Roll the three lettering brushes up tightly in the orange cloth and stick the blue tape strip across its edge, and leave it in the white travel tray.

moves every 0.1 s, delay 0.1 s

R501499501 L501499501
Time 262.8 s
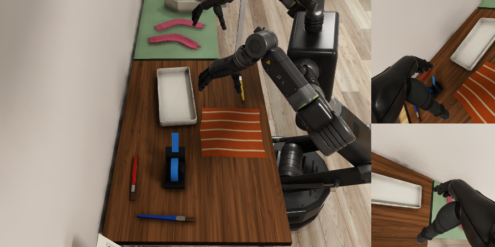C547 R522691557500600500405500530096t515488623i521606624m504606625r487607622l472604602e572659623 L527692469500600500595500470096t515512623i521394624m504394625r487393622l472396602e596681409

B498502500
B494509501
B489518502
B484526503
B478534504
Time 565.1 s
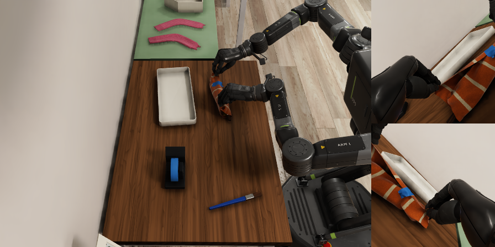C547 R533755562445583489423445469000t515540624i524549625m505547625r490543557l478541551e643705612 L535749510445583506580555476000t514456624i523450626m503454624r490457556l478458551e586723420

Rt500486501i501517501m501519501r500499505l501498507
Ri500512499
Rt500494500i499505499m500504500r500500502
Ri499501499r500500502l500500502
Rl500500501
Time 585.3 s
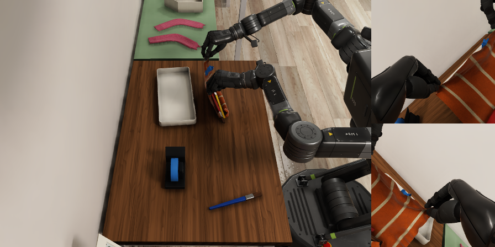C547 R520728557445583489423445469000t516542625i525549625m505548626r490543556l478542551e634694608 L523730506445583506580555476000t514455624i523449626m503454624r490457556l478458551e584702418

hold
hold
hold
hold
R502494499 L502494499
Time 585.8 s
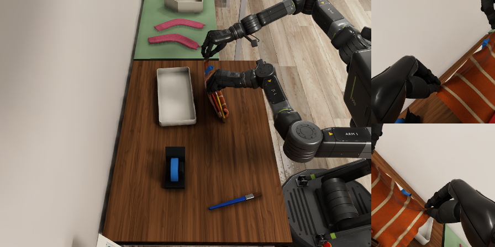C547 R520728557445583489423445469000t516542625i525549625m505548626r490543556l478542551e634694608 L523729506445583506580555476000t514455624i523449626m503454624r490457556l478458551e584702418

R503490499 L502490499
R503488499 L503487499
R503488499e501502501 L503488499
R503488499e502503501 L503487499
R503489499e502501501 L503488499
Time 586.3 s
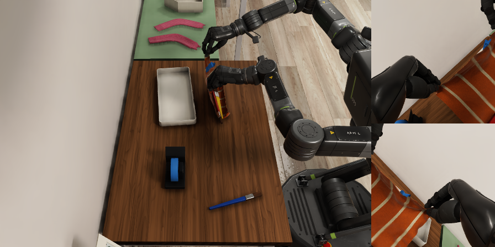C547 R521723557445583489423445469000t516542625i525549625m505548626r490543556l478542551e635694608 L524724506445583506580555476000t514455624i523449626m503454624r490457556l478458551e584699418

R502488499 L503488499
R502487499 L503487499
R503488499 L503487499
R503488499 L503488499
R503488499 L503488499e501491502
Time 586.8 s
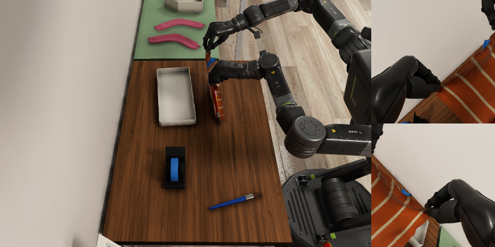C547 R522718557445583489423445469000t516542625i525549625m505548626r490543556l478542551e636693609 L525718506445583506580555476000t514455624i523449626m503454624r490457556l478458551e585696418

R503488499 L503488499
R503488499 L503487499
R503489499 L502489499
L502492499
hold
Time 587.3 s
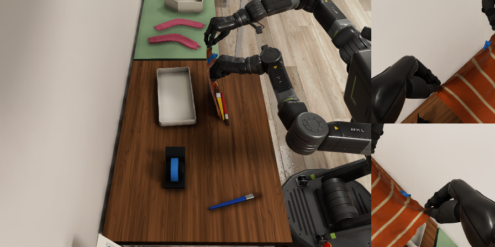C547 R523713557445583489423445469000t516542625i525549625m505548626r490543556l478542551e636692609 L525713506445583506580555476000t514455624i523449626m503454624r490457556l478458551e585693418

hold
hold
R501498498
hold
R499498499 L498499499
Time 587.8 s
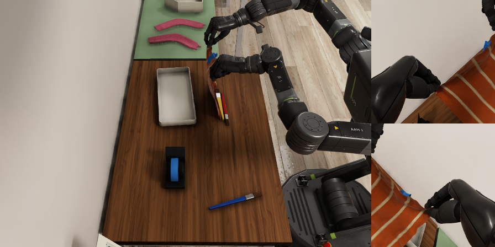C547 R523713557445583489423445469000t516542625i525549625m505548626r490543556l478542551e636692609 L525713506445583506580555476000t514455624i523449626m503454624r490457556l478458551e585693418

R493499499 L493499498
R488499498 L488499498
R487499497 L486498498
R488497498 L488497499
R491494499 L492495499
